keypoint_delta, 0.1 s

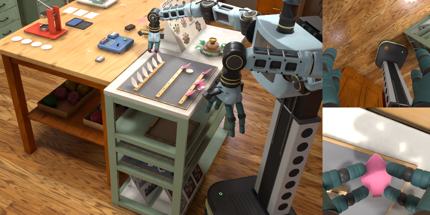R -12 1023 1926, 0 100 0, 12 0 99, 23, tips 19 -19 108, 19 20 109, -19 18 107, -19 -18 108. L 218 729 947, 0 100 0, -48 0 88, 112, tips 19 66 131, 19 -66 131, -19 -66 131, -19 66 131. Base. Camera 1918, 2 59 81, 100 -3 0

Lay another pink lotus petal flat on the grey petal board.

R503473489505500514507500483t500501500i500497498m500499499r500502499 L500500500 B500500500
